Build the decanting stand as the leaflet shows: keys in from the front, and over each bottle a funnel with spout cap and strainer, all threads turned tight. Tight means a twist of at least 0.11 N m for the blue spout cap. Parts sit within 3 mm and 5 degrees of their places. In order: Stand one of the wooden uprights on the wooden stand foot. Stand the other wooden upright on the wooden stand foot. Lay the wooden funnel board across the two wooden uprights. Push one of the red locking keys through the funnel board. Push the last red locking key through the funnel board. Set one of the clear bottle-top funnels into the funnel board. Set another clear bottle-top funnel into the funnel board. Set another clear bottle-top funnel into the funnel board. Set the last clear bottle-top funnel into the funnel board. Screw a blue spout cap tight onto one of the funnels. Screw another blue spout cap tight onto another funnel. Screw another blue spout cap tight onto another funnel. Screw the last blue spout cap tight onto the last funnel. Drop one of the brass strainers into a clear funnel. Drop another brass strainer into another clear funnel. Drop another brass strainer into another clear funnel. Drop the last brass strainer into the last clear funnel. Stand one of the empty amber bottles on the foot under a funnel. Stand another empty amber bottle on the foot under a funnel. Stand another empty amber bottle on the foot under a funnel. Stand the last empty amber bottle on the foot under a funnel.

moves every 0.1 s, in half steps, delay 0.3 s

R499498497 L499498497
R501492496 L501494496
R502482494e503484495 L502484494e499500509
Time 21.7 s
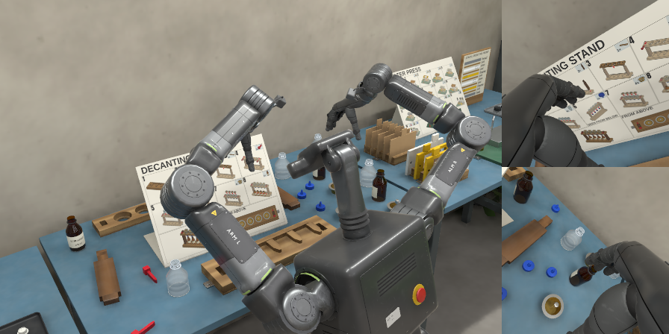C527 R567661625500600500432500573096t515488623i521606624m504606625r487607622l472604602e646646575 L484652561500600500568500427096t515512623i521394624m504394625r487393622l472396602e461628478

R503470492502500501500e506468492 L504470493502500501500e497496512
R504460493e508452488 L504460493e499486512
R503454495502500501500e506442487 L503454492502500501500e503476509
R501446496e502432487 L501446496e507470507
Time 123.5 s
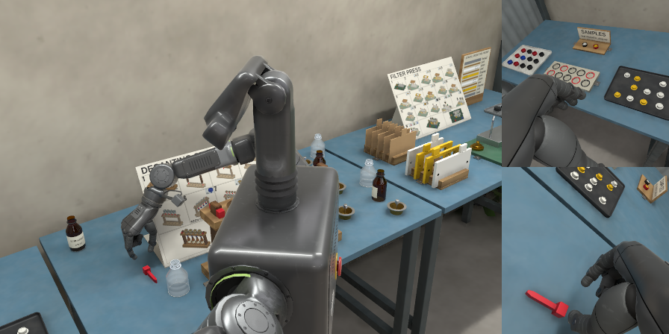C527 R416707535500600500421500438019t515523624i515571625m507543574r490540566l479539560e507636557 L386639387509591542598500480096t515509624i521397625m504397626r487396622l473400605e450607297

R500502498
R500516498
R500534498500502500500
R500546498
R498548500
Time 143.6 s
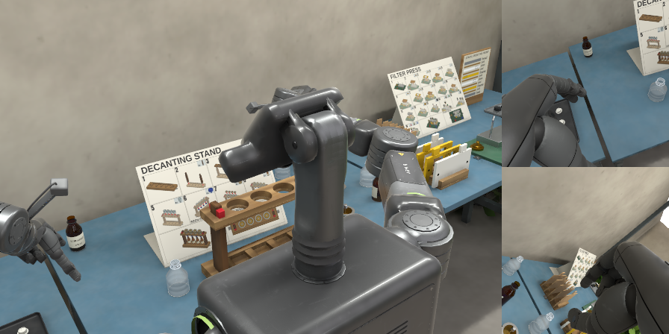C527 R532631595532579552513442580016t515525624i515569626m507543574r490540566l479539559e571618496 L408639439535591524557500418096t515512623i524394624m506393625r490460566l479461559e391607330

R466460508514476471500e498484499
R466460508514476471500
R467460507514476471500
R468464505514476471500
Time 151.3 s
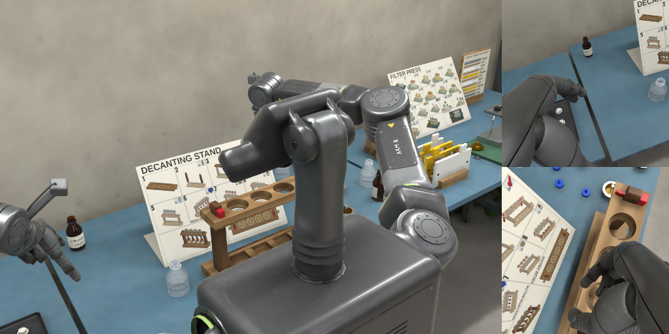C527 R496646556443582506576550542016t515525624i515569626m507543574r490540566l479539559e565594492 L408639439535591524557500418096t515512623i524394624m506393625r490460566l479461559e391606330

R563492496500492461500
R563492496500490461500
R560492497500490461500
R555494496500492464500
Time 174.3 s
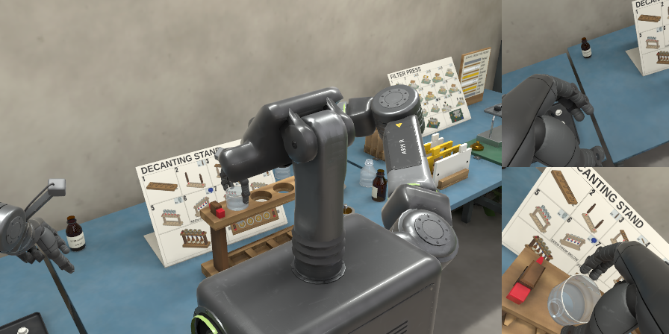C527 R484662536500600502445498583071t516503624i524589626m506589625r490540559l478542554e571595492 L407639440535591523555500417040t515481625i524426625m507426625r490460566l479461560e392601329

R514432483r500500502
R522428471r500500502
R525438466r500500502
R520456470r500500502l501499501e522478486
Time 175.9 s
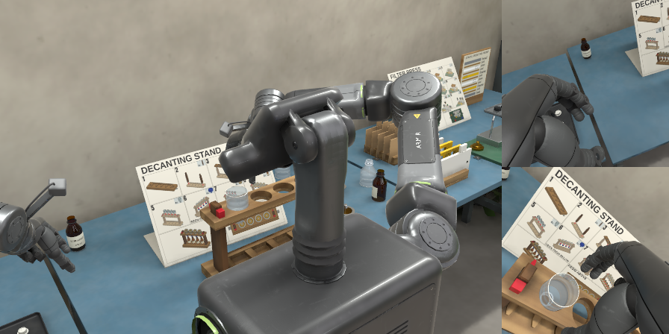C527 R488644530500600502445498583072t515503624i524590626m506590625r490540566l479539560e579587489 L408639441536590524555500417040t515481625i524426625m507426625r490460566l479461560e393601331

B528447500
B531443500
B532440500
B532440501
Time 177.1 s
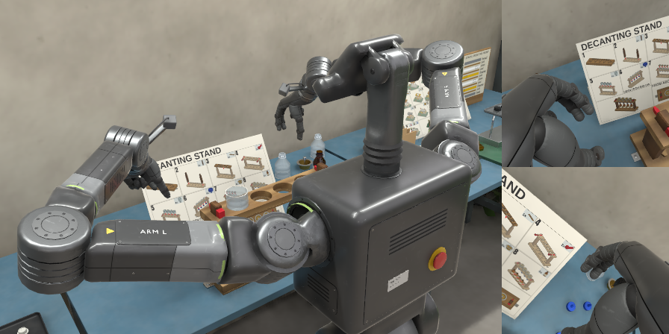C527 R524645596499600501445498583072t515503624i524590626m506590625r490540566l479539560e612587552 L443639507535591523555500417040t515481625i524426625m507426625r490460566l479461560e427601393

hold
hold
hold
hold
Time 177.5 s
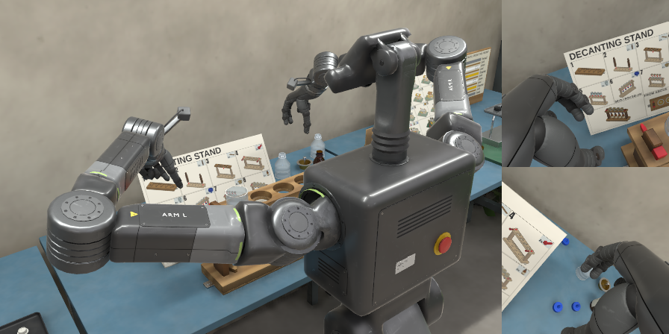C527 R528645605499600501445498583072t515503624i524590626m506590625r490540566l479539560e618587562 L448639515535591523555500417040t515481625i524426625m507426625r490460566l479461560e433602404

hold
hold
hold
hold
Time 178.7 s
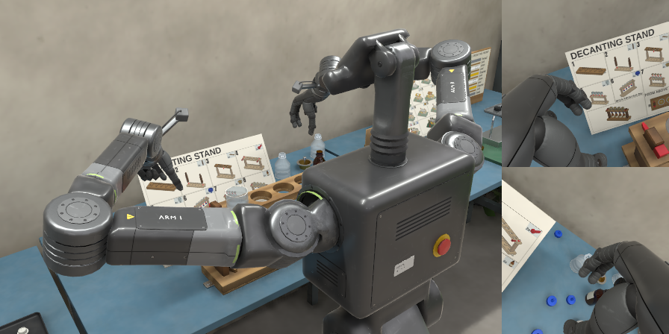C527 R536649610500600502450499587052t515513624i524580626m506580625r490540566l479539560e622590563 L447639514535591523555500417063t515491625i524414625m507414625r490460566l479461560e432601404

R577546554500516500500t500501500i500499500m500499500r500500501
R577548554500516500500t500506500i500498500m500498500r500500499
R577546554500518500500t500501500m500499500r501500500e524542500
R577546554500518500500t500502500m500498500
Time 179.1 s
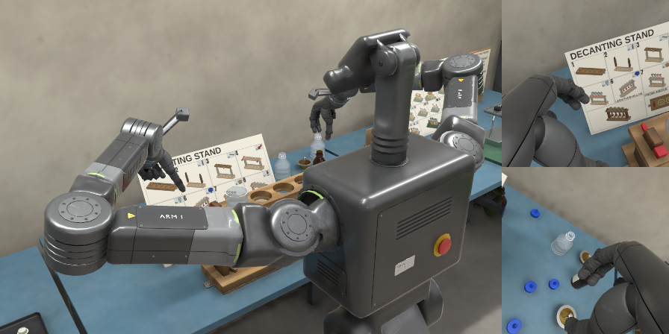C527 R551660622500600501460499592048t515515624i524578625m506578625r490540566l479539559e630599563 L447639515535591523555500417077t515499625i524407625m507407625r490460566l479461560e432601404

R577546554500516500500r500500501
R577546554500516500500
R577548554500516500500
R577546554500518500500
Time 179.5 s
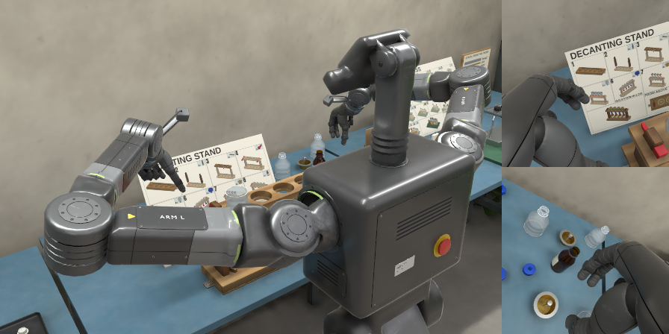C527 R567670633500600500472499596044t515517625i524577625m506576625r491540566l479539559e636606562 L447639515535591523555500417078t515499625i524407625m507407625r490460566l479461560e432602404

R576546556501516498500
R569542551501516498500
R564538545500514500500
R550530533502512501500
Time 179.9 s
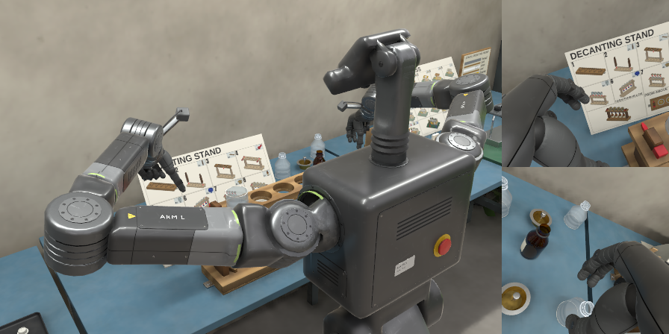C527 R583680645500600500483500599044t515518625i524577625m506576625r490540566l479539559e637611562 L447639515535591523555500417078t515499625i524407625m507407625r490460566l479461560e432602404

R538522526
R520510513501504498500
Re493494503
hold
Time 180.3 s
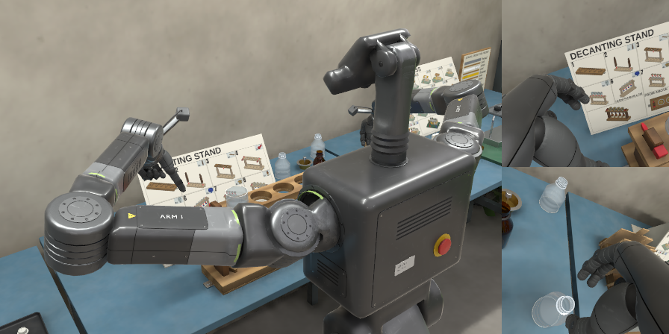C527 R595688654500600500492500600044t515518625i524577625m506576625r490540566l479539559e635616564 L447639515535591523555500417078t515499625i524407625m507407625r490460566l479461560e432602404

hold
hold
R501516498
R501536498
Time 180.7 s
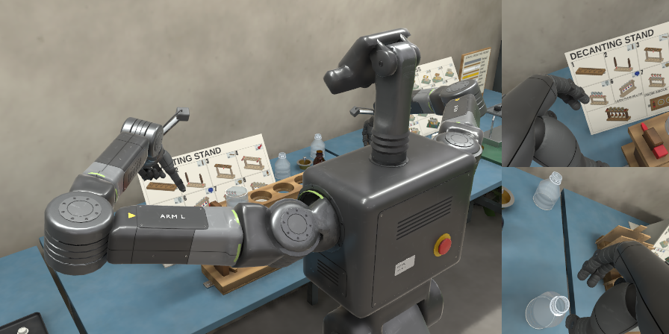C527 R597689655500600500493500600044t515518625i524577625m506576625r490540566l479539559e634616565 L447639515535591523555500417078t515499625i524407625m507407625r490460566l479461560e432601404

R500550500
R498548499501500503500
R498542499
R499532497
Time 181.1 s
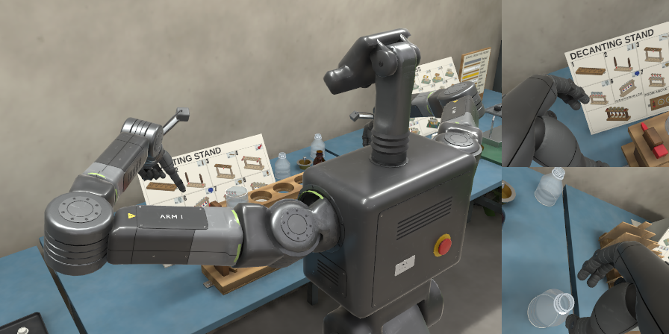C527 R597694655500600500493500600044t515518625i524577625m506576625r490540566l479539559e633618565 L447639515535591523555500417078t515499625i524407625m507407625r490460566l479461560e432601404

R499518497
hold
hold
hold
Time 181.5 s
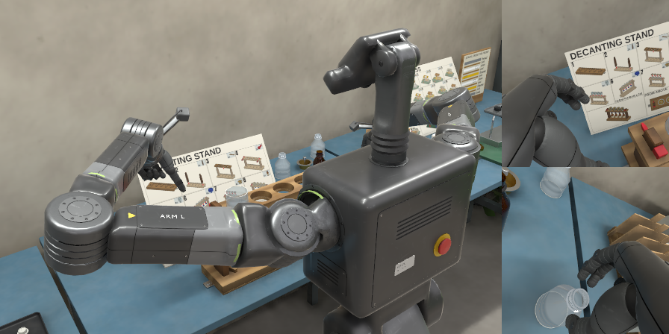C527 R596702655499600500493500600044t515518625i524577625m506576625r490540566l479539559e631622566 L447639515535591523555500417078t515499625i524407625m507407625r490460566l479461560e432601404

hold
Rt500503500i500497500m500497500
Rt500505500i500495500m500495500
Rt500505500i500495500m500495500
Rt500505500i500495500m500495500
Rt500504500i500495500m500495500
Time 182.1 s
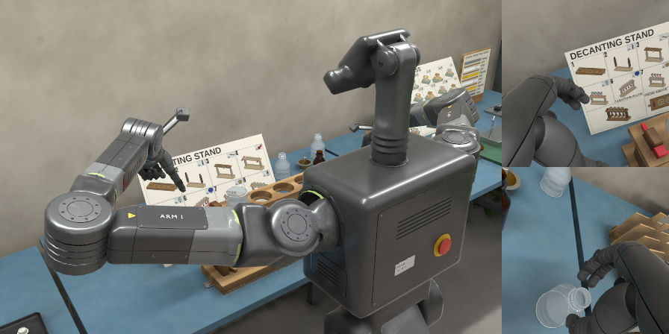C527 R596703655499600500493500600041t515519625i524575625m506574625r490540566l479539559e630622566 L447639515535591523555500417078t515499625i524407625m507407625r490460566l479461560e432601404

Rt500504500i500495500m500495500
Rt500505500i500495500m500495500
Rt500505500i500495500m500495500
Rt500505500i500495500m500495500
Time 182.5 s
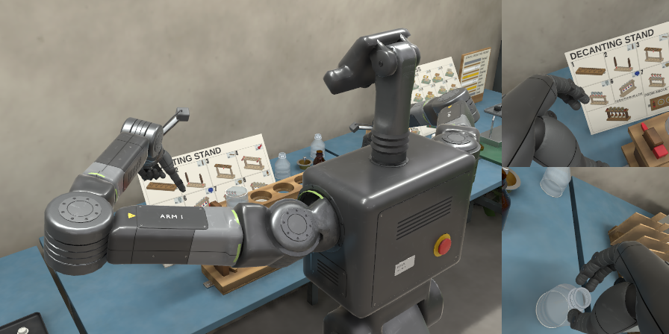C527 R596703655499600500493500600029t515525625i524568625m506568625r490540566l479539559e630622566 L447639515535591523555500417078t515499625i524407625m507407625r490460566l479461560e432601404

Rt500502500i500495500m500495500
Rt500503499i500499499m500499499
Rt500509497i499497499m500497498r500501498l500500499
Rt501515495i499495498m500495497r500500497l500500497
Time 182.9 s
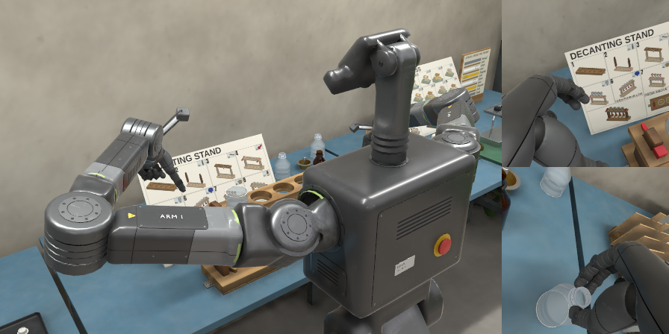C527 R596703655499600500493500600020t515528625i524563626m506563626r490540566l479539559e630622566 L447639515535591523555500417078t515499625i524407625m507407625r490460566l479461560e432601404

Rt501515495i499493498m500493497r500500497l501500497
R501492498t501514496r500500497 L501498498501500498500
R499472497r500500497l501501497 L511494502504498491500
R496444495r500500497 L520488506506496480500
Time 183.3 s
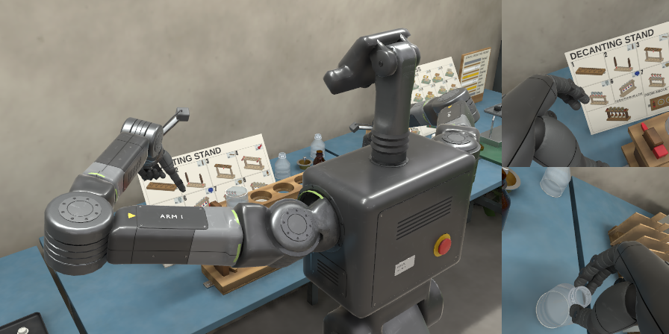C527 R596703655499600500493500600017t516530624i524563625m506563625r490540564l479539557e630622566 L447639515535591523555500417078t515499625i524407625m507407625r490460566l479461560e432601404

R486424478496500507500r500500497 L527484506508494474500
R472414459493498514500r500501497l500500498 L527484506508494474500
R459410446489498519500 L529484507508496474500
R455410441487498523500 L528486509509496472500
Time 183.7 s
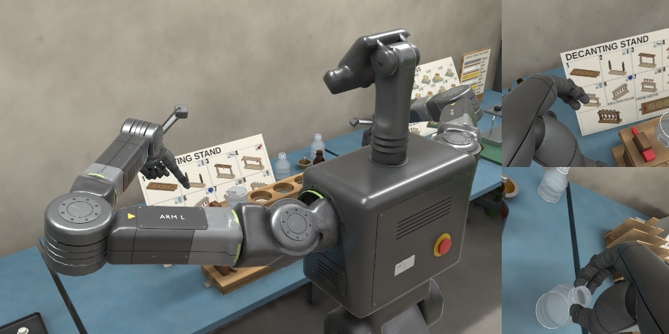C527 R596696655499600500494500600017t516531624i524563625m506562625r490540560l479540554e632620565 L450638516543586526557497418078t515499625i524407625m507407625r490460566l479461560e432602404

R454414440486498522500t500513497r500501498l500501499e536476476 L528486509509494472500
R453414437484498523500e532478478 L528486509508494474500
R450414438486498524500e529482478 L528486509508494474500
R452414439487498523500t501513496r499501499l500501499e525486481 L528488509508494474500
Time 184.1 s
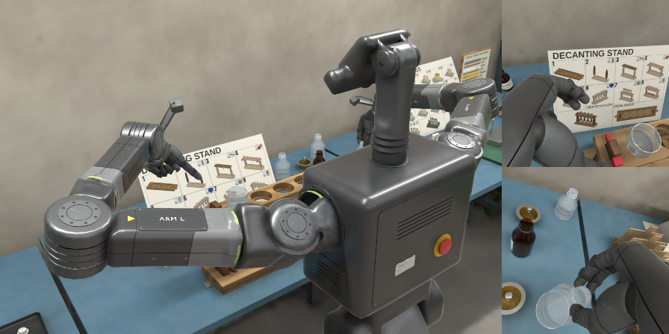C527 R587678644485599492492507599017t516531624i524563625m506562625r490541558l479540552e641614561 L457634518557575533559491419078t515499625i524407625m507407625r490460566l479461560e432603404

R453416437486498522500e521490483 L528488509509494472500
R452414439484498523500e517490485 L529486510509496472500
R452416439486498524500e512488489 L528486509508496474500
R452416439487496523500 L529488510508494474500
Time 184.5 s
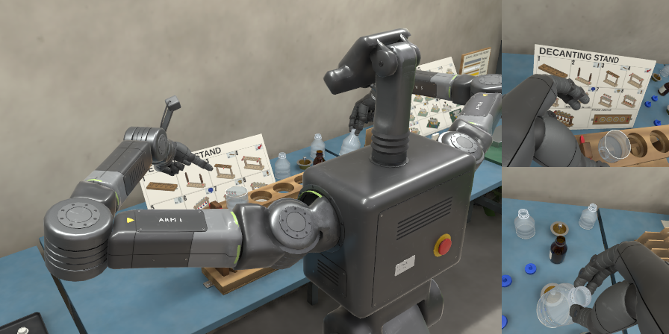C527 R577661631470594483489514598017t516530624i524563625m506562625r490542556l478541551e647610557 L463631521568561540560484421078t515499625i524407625m507407625r490460566l479461560e432604404

R453416437487496523500 L529488510509494472500
R452416439486498522500 L529488510508494474500
R450418438484498523500 L529486510508494474500
R449424437486498524500 L530488508508496474500e498496506
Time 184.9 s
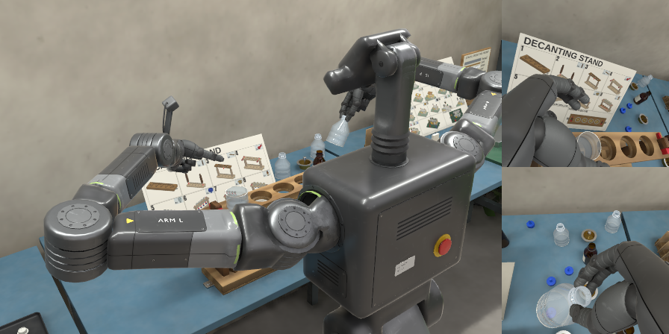C527 R567643618456586474484521596017t516530624i524563625m506562625r490542556l478542551e650608554 L469628524577545546559478422078t515499625i524407625m507407625r490460566l479461560e431605405

R444434429484496528500 L529488510509496472500e499492509
R439448423483496529500 L529486510509494472500e498496511
R436470419482496531500 L529488510508494474500e496504514
R433484414483498532500 L529488510508494474500e494510516
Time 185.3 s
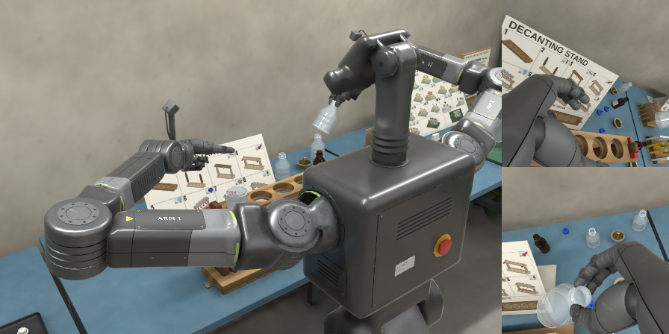C527 R556627605443574466479527594017t516531624i524563625m506562625r490542556l478542551e651606553 L476625526582527550557471423078t515499625i524407625m507407625r490460566l479461560e431605406

R429496412480498533500 L528490509507494476500e493520517
R429502412480496533500 L523490508506496477500
R429504412480496533500 L514492504504498486500
R429506412482498534500e494502506
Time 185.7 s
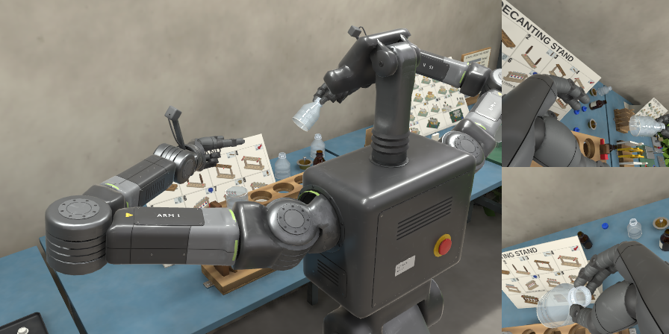C527 R542620587429555456471533590017t516530624i524563625m506562625r490542556l478542551e652607552 L482622529583508555554465423078t515499625i524407625m507407625r490460566l479461560e430605409

R428506410481498535500e486494510
R431504413482498534500
R439504425484496528500
R450504438487496523500
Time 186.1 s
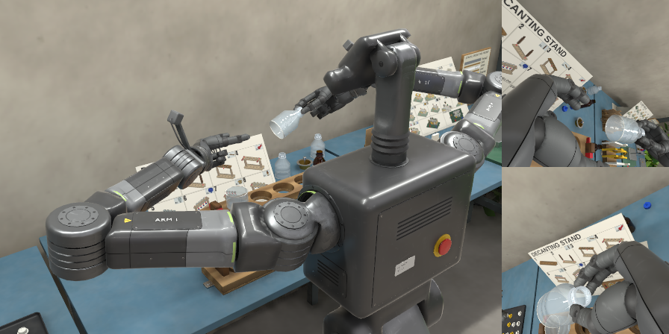C527 R527621569420531449461537584017t516531624i524563625m506562625r490542556l478542551e652608553 L485621530583500556552463423078t515499625i524407625m507407625r490460566l479461560e429610411

R456504447489498519500e466514525
R463502451489498517500
R469500460490500515500
R482500476493500510500
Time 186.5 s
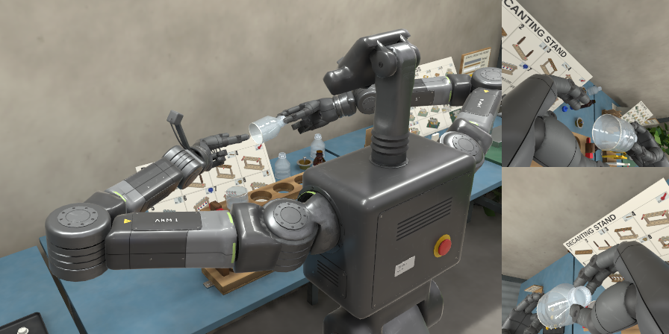C527 R515621554417510445452537579017t516530624i524563625m506562625r490542556l478542551e646606557 L484621529583500556552463423078t515499625i524407625m507407625r490460566l479461560e429610411

hold
R500498500
hold
L504498501
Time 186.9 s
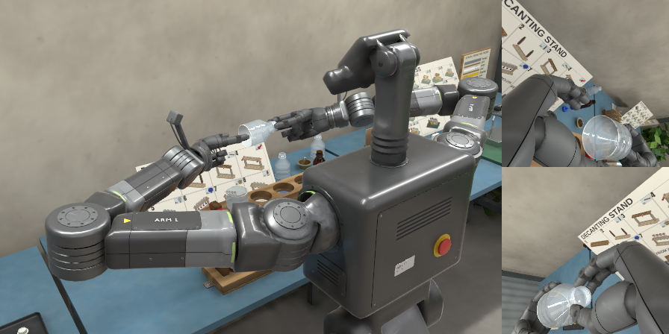C527 R510621547417500444448538576017t516530624i524563625m506562625r490542556l478542551e640614561 L484621530583500556552463423078t515499625i524407625m507407625r490460566l479461560e429610411

L517500507501496498500
L532502514501494498500
L534500521501494498500
L530496520e495530540
L518498512501500498500
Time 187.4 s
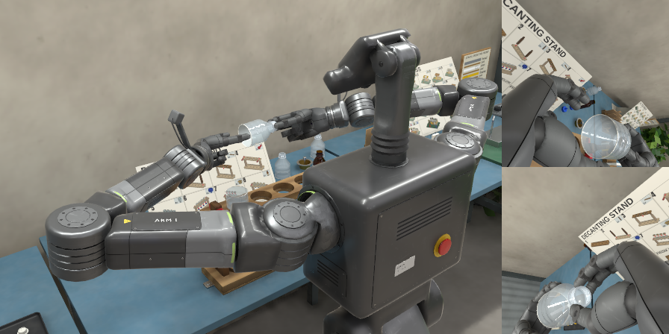C527 R510621547417500444448538576017t516530624i524563625m506562625r490542556l478542551e640614562 L486621530582500557553463424078t515499625i524407625m507407625r490460566l479461560e429611412

hold
hold
hold
L501498498
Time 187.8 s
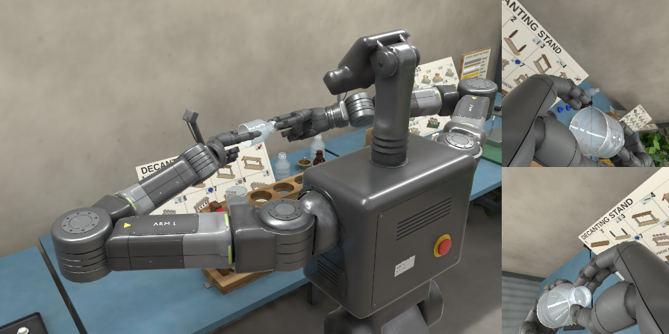C527 R510621547417500444448538577017t516530624i524563625m506562625r490542556l478542551e640614562 L492621534581499559554463425078t515499625i524407625m507407625r490460566l479461560e427618420

hold
Lt500497500i500505500m500505500
hold
Li500505500m500505500
Lt500497500i500505500m500505500
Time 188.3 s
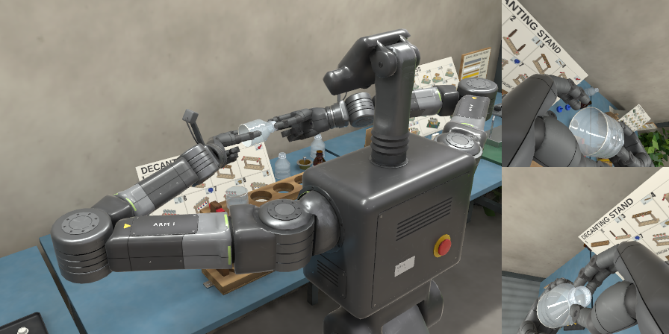C527 R510621547417500444448538577017t516530624i524563625m506562625r490542556l478542551e640614562 L491621534581498559554463424078t515499625i524407625m507407625r490460566l479461560e427618420

Lt500497500i500505500m500505500
Lt500497500i500505500m500505500
Lt500497500i500505500m500505500
Lt500497500i500505500m500505500
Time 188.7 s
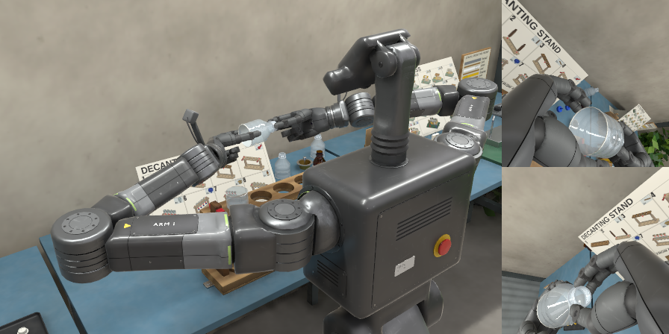C527 R510621547417500444448538577017t516530624i524563625m506562625r490542556l478542551e640614562 L491621534581498559554463424068t515496625i524413625m507413625r490460566l479461560e427618420

Lt500497500i500505500m500505500
Ri498492497r500501499 Lt500497500i500505500m500505500
Lt500496500i500505500m500505500
Lt500501500i500501500m500501500
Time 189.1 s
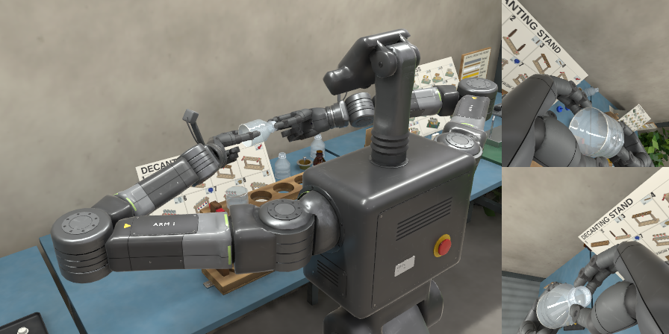C527 R510621547417500444448538577017t516531624i524563625m506562625r490542556l478542551e640614562 L491621534581499559554463424058t515493625i524419625m507419625r490460566l479461560e427618420

Lt500496500i500501500m500502500l500500499
Lt500490499i500503499m500504498r500500497l500500498
Lt501487499i499506499m500506498l501500497
Lr500500497
Lt501487499i499509499m499509499r500500497l501499497
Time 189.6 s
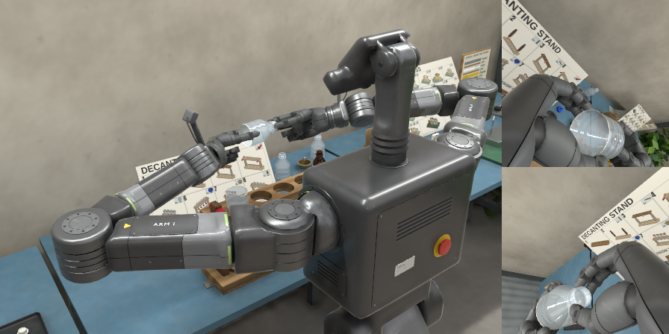C527 R510621547417500444448538576017t516530624i523562625m506562625r490543556l478542551e640614562 L491621534581499559554463425053t515491625i524423626m507423626r490460566l479461560e427618420

Lr500500497
Lt500487499r500500497l500500498
Lm500507498r500500497l500500498
hold
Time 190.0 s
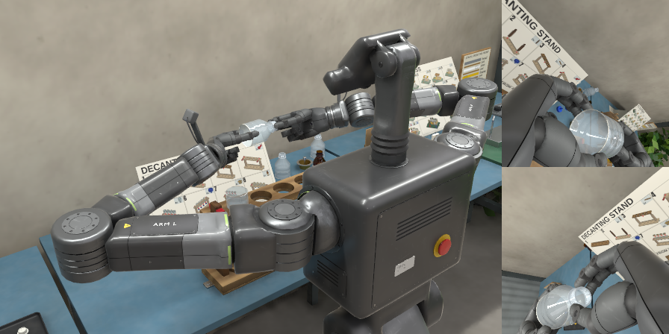C527 R510621547417500444448538576016t516531624i523562625m506562625r490543556l478542551e640614562 L492621534581498559554463424049t515488624i523424625m506424625r490460562l479461556e427618420

Rt500506498i500497499m500497499 Li500507499r500499498l500499498
Rt500499500i500499500m500499500
Ri500501500m500501500
Rt500499500i500502500m500502500 Lr499499498l500499499
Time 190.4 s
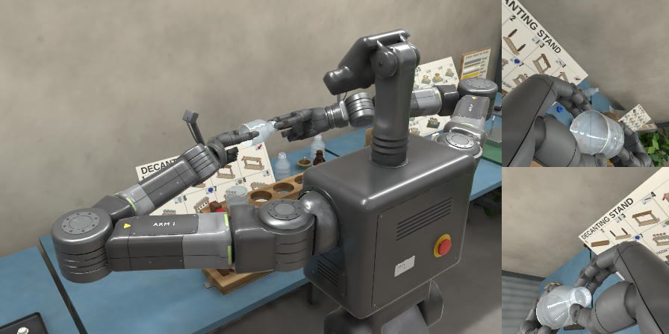C527 R510621547417500444448538576016t516531624i523562625m506562625r490543556l478542551e640614562 L491621534581499559554463425048t515489625i523426625m506425625r491460559l479460553e427618420

Rt500499500i500503500m500503500
Rt500498500i500503500m500503500
Rt500491500i500509500m500509500r500499504l500499503 Lr500498499l500499499
Rt500491500m500509500
Rt500494500i500506500r500498507l501498506
